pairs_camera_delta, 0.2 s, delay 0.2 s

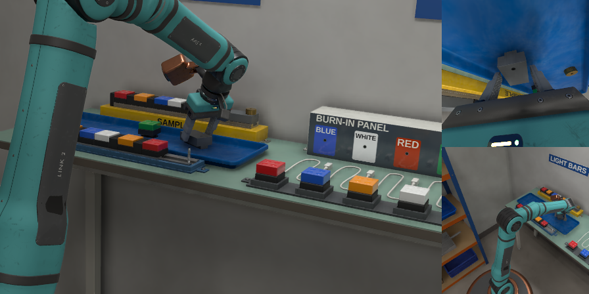R -60 -32 1711, -32 74 59, -81 11 -57, 60. Camera 453, 5 -96 -26

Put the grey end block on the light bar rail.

position x=-1 y=+1 z=+1 rotation rx=+0.0 ry=+0.0 rz=+0.1 grip=-40
